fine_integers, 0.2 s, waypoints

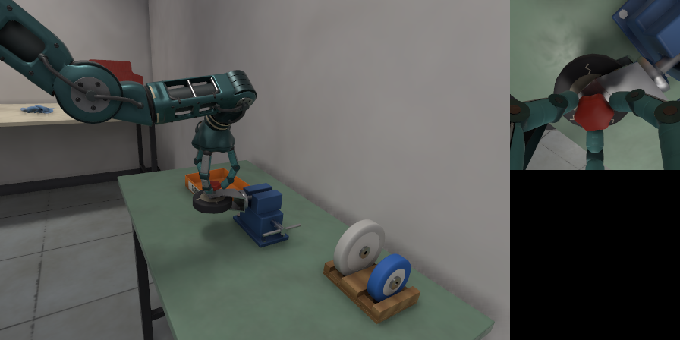R 567 51 147, 0 0 -100, 27 -96 0, 36, tips 0 -27 152, 22 13 152, -22 13 152. Base. Camera 291 -561 446, 51 78 -36, 85 -52 6
56734,5086,14750,31110,4295,-16,3580,0,-2748,15204,2201,1271,15192,-2227,1286,15168,0,0,0

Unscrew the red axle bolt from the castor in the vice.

56741,5087,14740,31352,-1856,-20,3894,0,-2859,15186,2401,1370,15092,-2427,1386,15168,10,0,0
